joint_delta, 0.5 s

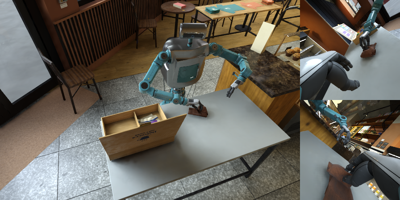R joints 61 51 -79 111 49 -4 10, 500 -50 49, 31 54 -78, 39 67 63, 6, tips 15 31 125, 24 51 126, 3 52 126. L joints 52 62 -37 112 98 -53 -31, 507 208 132, 14 -27 -95, -45 84 -31, 45, tips 15 -17 124, 21 -77 125, 4 -77 125. Torso joints 219. Base. Camera 1339 -750 1162, -68 21 -70, 31 95 -2

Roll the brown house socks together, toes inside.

R593481462523550301522494t502522493i496487495m501493496 L500500500500500500500501t500500500i500500500m500500500 B500500500
